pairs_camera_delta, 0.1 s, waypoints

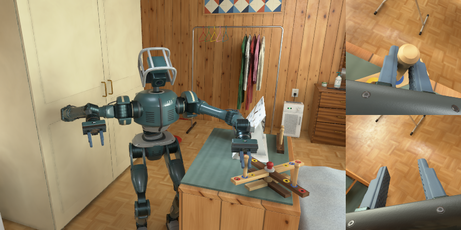R -362 136 1265, 29 78 -55, -94 12 -33, 41. L 312 216 1134, -8 80 -60, -99 -2 10, 16. Base. Camera 1544, -1 -95 -31

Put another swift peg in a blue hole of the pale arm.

R: position x=+0 y=+0 z=+0 rotation rx=+0.3 ry=+0.3 rz=+0.0 | L: position x=+0 y=-1 z=+0 rotation rx=+0.4 ry=+0.0 rz=+0.1 grip=+18 | base forward=+0 left=+0 turn_left=+0.0
